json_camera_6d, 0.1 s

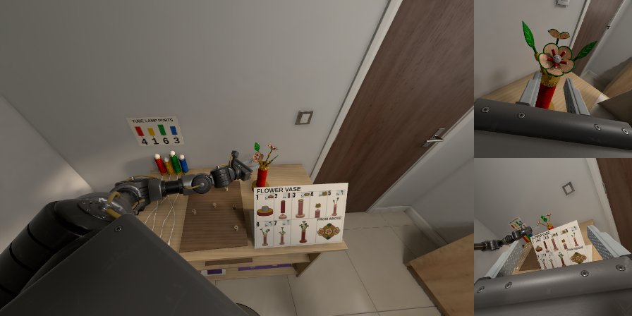R 602 225 283, -43 -54 73, 86 0 51, 110. L 81 31 783, 71 -23 67, 68 49 -55, 39. Base. Head 33 41. Camera 808, 0 -75 -66
{"right": {"position": [0.602, 0.225, 0.283], "rotation": [0.272, -0.842, -0.466, 0.862, -0.002, 0.507], "gripper": 0.110}, "left": {"position": [0.081, 0.031, 0.783], "rotation": [0.202, -0.842, -0.501, 0.677, 0.489, -0.550], "gripper": 0.039}, "base": [0.000, 0.000, 0.000], "head": [0.571, 0.721]}

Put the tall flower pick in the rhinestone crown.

{"right": {"position": [0.602, 0.225, 0.283], "rotation": [0.272, -0.842, -0.466, 0.862, -0.002, 0.507], "gripper": 0.110}, "left": {"position": [0.074, 0.033, 0.780], "rotation": [0.202, -0.842, -0.501, 0.677, 0.489, -0.550], "gripper": 0.039}, "base": [0.000, 0.000, 0.000], "head": [0.568, 0.721]}
